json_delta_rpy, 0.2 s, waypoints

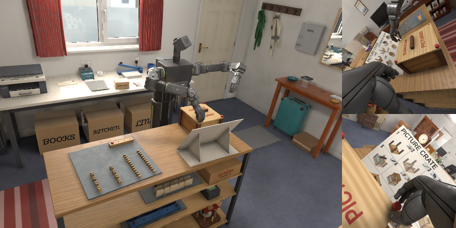R 588 -89 185, 2 1 -100, 97 25 2, 26, tips 13 20 105, 18 58 105, 3 58 105, -11 59 102, -23 60 92. L 434 339 298, 0 0 -100, -52 85 0, 81, tips 13 10 103, 18 -89 104, 3 -90 105, -11 -90 102, -24 -88 86. Base. Camera 1796 -1124 1079, -73 48 -48, 50 86 9

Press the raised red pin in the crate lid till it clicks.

{"right": {"position": {"x": 3.2, "y": -0.3, "z": 9.8}, "rotation": {"roll": -0.5, "pitch": 1.0, "yaw": 0.0}, "thumb": {"thumb_x": -0.2, "thumb_y": 0.1, "thumb_z": 0.0}, "index": {"index_x": 0.0, "index_y": 0.1, "index_z": 0.0}, "ring": {"ring_x": 0.0, "ring_y": -0.4, "ring_z": 0.0}, "little": {"little_x": 0.0, "little_y": -0.4, "little_z": 0.0}}, "left": {"position": {"x": 0.1, "y": 0.0, "z": -0.1}}}
